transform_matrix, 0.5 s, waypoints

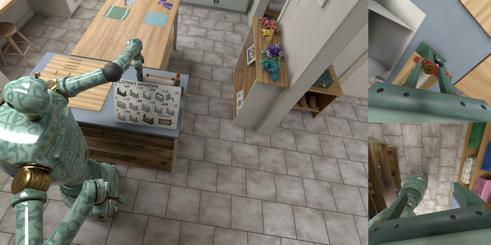R 341 -332 273, 0 0 -100, 0 -100 0, 110. L 461 525 207, 0 0 -100, -19 98 1, 40. Base. Camera 561 -538 1219, 14 53 -84, 99 -12 9
right matrix: 1.000 0.000 0.005 0.341 0.000 -1.000 -0.004 -0.332 0.005 0.004 -1.000 0.273; gripper: 0.110
left matrix: -0.982 -0.189 -0.002 0.461 -0.189 0.982 0.005 0.525 0.001 0.005 -1.000 0.207; gripper: 0.040
base: 0.000 0.000 0.000

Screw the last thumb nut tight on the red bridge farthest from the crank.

right matrix: 1.000 0.000 0.005 0.341 0.000 -1.000 -0.004 -0.331 0.005 0.004 -1.000 0.273
left matrix: -0.996 0.093 -0.004 0.461 0.093 0.996 0.003 0.525 0.004 0.003 -1.000 0.207; gripper: 0.006
